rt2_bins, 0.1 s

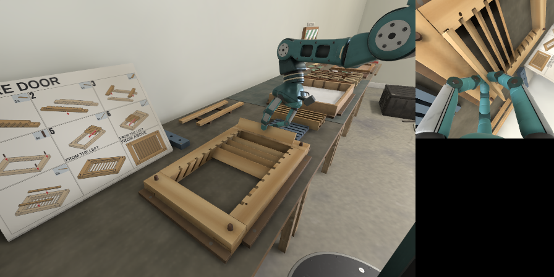R 386 -223 71, 50 32 -80, 86 -19 47, 2, tips 0 -7 150, 12 7 153, -6 3 150. Base. Camera 475 393 357, 15 -86 -48, -99 -16 -2

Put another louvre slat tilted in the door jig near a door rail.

0 128 129 126 130 128 128 255 128 128 128 128 128 128 128 128 128 128 128 128
